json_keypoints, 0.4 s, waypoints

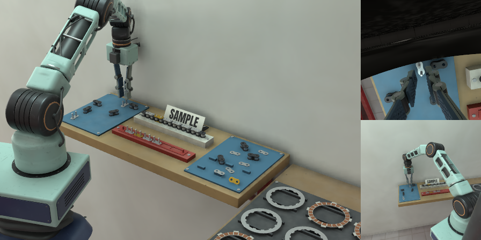R 665 7 938, 0 0 -100, -33 -95 0, 20. Base. Camera -1154 -693 1846, 85 23 -47, 26 -97 0
{"arm": {"points": [665.7, 7.4, 1057.9, 671.8, 26.3, 937.8, 658.7, -11.4, 937.9]}, "base": [0.0, 0.0, 0.000]}

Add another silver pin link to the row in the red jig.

{"arm": {"points": [666.2, 6.9, 1041.3, 671.1, 22.0, 921.3, 660.4, -8.1, 921.4]}, "base": [0.0, 0.1, 0.000]}
